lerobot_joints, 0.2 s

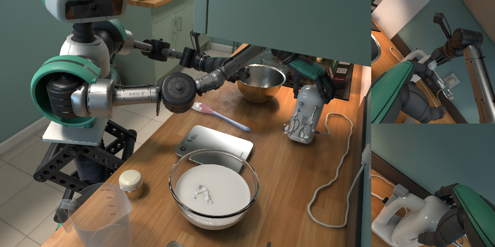R joints 94 4 -50 42 14 -85 54, 757 -147 174, 17 -12 -98, 84 -50 21, 74, tips 17 5 125, 22 94 125, 4 94 125, -13 92 122, -28 90 109. L joints 64 38 -61 121 6 -36 148, 531 -77 214, 22 -98 0, -98 -22 0, 52, tips 15 -13 124, 24 -80 126, 7 -80 126, -10 -40 66, -21 -39 60. Torso joints 228. Base. Camera 341 -878 632, 3 80 -61, 100 -4 0
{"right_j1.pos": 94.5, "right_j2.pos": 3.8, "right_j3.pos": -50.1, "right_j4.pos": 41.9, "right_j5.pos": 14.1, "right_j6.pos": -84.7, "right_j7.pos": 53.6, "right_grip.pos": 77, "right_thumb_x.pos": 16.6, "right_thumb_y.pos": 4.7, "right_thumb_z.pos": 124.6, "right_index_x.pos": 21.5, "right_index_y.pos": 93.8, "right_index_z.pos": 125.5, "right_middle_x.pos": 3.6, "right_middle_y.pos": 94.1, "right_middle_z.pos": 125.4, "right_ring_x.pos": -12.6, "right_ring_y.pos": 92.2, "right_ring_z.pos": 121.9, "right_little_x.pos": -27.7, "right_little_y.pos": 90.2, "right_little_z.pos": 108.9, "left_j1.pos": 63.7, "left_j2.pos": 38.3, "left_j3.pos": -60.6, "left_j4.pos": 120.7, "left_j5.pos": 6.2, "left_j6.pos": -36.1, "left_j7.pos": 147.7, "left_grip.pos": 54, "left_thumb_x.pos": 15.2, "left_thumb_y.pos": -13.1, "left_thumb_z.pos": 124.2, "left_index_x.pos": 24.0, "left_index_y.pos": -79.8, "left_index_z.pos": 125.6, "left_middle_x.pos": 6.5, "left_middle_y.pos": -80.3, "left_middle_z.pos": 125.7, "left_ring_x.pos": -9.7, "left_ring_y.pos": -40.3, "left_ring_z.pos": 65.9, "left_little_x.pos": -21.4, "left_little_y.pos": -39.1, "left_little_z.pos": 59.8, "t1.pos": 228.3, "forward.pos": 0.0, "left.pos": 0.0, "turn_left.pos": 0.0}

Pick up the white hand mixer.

{"right_j1.pos": 94.5, "right_j2.pos": 4.1, "right_j3.pos": -50.0, "right_j4.pos": 43.0, "right_j5.pos": 14.0, "right_j6.pos": -85.4, "right_j7.pos": 53.6, "right_grip.pos": 62, "right_thumb_x.pos": 19.2, "right_thumb_y.pos": 59.6, "right_thumb_z.pos": 108.9, "right_index_x.pos": 20.3, "right_index_y.pos": 62.8, "right_index_z.pos": 123.4, "right_middle_x.pos": 4.4, "right_middle_y.pos": 76.8, "right_middle_z.pos": 124.0, "right_ring_x.pos": -11.9, "right_ring_y.pos": 85.1, "right_ring_z.pos": 122.2, "right_little_x.pos": -27.6, "right_little_y.pos": 90.8, "right_little_z.pos": 108.8, "left_j1.pos": 63.5, "left_j2.pos": 38.4, "left_j3.pos": -60.6, "left_j4.pos": 121.0, "left_j5.pos": 6.0, "left_j6.pos": -36.2, "left_j7.pos": 147.8, "left_grip.pos": 54, "left_thumb_x.pos": 15.2, "left_thumb_y.pos": -13.3, "left_thumb_z.pos": 124.6, "left_index_x.pos": 24.0, "left_index_y.pos": -79.9, "left_index_z.pos": 125.6, "left_middle_x.pos": 6.5, "left_middle_y.pos": -80.4, "left_middle_z.pos": 125.8, "left_ring_x.pos": -9.7, "left_ring_y.pos": -39.7, "left_ring_z.pos": 65.3, "left_little_x.pos": -20.7, "left_little_y.pos": -39.1, "left_little_z.pos": 59.2, "t1.pos": 228.6, "forward.pos": 0.0, "left.pos": 0.1, "turn_left.pos": 0.0}
